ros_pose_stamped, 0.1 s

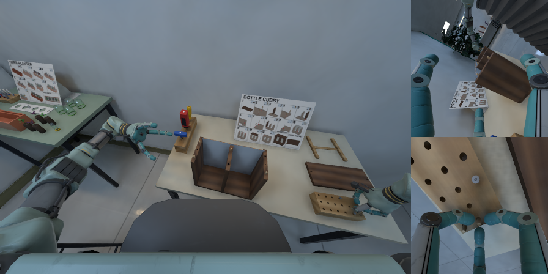R 271 -690 51, 0 0 -100, 35 -93 0, 19, tips 0 -18 132, 15 9 132, -15 9 132. L 479 195 282, -33 -94 0, -81 29 -50, 142, tips 0 82 146, 71 -41 146, -71 -41 147. Base. Head 0 49. Camera 103 -2 729, 66 0 -75, 0 -100 0
right_pose: {position: {x: 0.2712, y: -0.6898, z: 0.0513}, orientation: {x: -0.984, y: -0.180, z: -0.001, w: 0.002}}
right_gripper: {position: 0.0188}
right_thumb: {thumb_x: 0.0000, thumb_y: -0.0175, thumb_z: 0.1323}
right_index: {index_x: 0.0153, index_y: 0.0086, index_z: 0.1322}
right_middle: {middle_x: -0.0149, middle_y: 0.0086, middle_z: 0.1324}
left_pose: {position: {x: 0.4786, y: 0.1947, z: 0.2822}, orientation: {x: 0.245, y: -0.664, z: 0.545, w: 0.449}}
left_gripper: {position: 0.1421}
left_thumb: {thumb_x: 0.0000, thumb_y: 0.0823, thumb_z: 0.1463}
left_index: {index_x: 0.0714, index_y: -0.0410, index_z: 0.1464}
left_middle: {middle_x: -0.0710, middle_y: -0.0411, middle_z: 0.1467}
base: {forward: 0.0000, left: 0.0000, turn_left: 0.000}
head: {pan: 0.001, tilt: 0.851}

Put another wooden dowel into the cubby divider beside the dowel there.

right_pose: {position: {x: 0.2710, y: -0.6899, z: 0.0514}, orientation: {x: -0.984, y: -0.180, z: -0.001, w: 0.002}}
right_gripper: {position: 0.0145}
right_thumb: {thumb_x: 0.0000, thumb_y: -0.0135, thumb_z: 0.1323}
right_index: {index_x: 0.0123, index_y: 0.0066, index_z: 0.1322}
right_middle: {middle_x: -0.0119, middle_y: 0.0066, middle_z: 0.1324}
left_pose: {position: {x: 0.4785, y: 0.1946, z: 0.2823}, orientation: {x: 0.244, y: -0.663, z: 0.546, w: 0.450}}
left_thumb: {thumb_x: 0.0000, thumb_y: 0.0822, thumb_z: 0.1464}
left_index: {index_x: 0.0713, index_y: -0.0409, index_z: 0.1465}
left_middle: {middle_x: -0.0706, middle_y: -0.0411, middle_z: 0.1466}
base: {forward: 0.0000, left: 0.0001, turn_left: 0.000}
